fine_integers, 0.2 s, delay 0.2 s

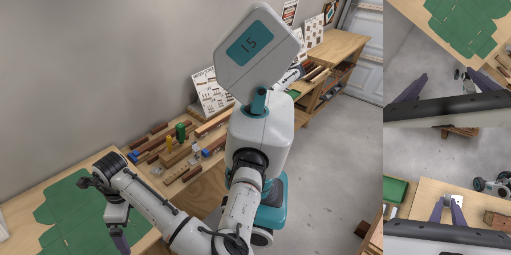R 22 -675 32, -24 9 -97, 35 93 0, 23. L 346 455 358, 0 0 -100, 33 -94 0, 128. Base. Camera 63 718 1020, 25 -72 -64, -95 -32 -1
2222,-67462,3176,-5204,-28337,-651,2339,34563,45524,35764,-30939,-5311,-36,12800,0,0,0

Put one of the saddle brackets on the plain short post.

2215,-67415,4810,-5147,-28383,-674,5,34564,45524,35767,-30939,-5311,-35,12800,-1,0,2
